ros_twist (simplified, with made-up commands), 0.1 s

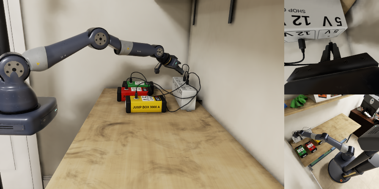R 809 434 983, 72 41 -56, -50 86 -1, 12. Base. Camera 560 -882 1223, 2 96 -28, 100 -1 2

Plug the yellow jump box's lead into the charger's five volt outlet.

twist: {linear: {x: 0.006, y: 0.000, z: -0.033}, angular: {x: 0.00, y: 0.00, z: 0.00}}
gripper: {position: 0.000}
cmd_vel: {linear: {x: 0.000, y: 0.000}, angular: {z: 0.00}}
